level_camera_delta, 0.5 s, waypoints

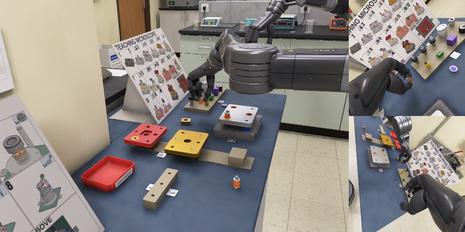R 323 236 1173, 0 100 -1, -92 0 -38, 35, tips 15 22 124, 21 72 125, 4 73 125, -13 73 122, -27 75 109. L 87 364 1004, 0 100 0, 79 0 -61, 10, tips 15 -34 124, 24 -59 125, 6 -60 125, -9 -41 62, -21 -40 55. Base. Camera 439, -1 40 92, 100 2 0

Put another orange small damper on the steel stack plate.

R500500500500500500499t500500500i500499500m500500500r500500500l500500500 L587483456500500499497t500499499i500501499m500500500r500500500l500500500 B500500500
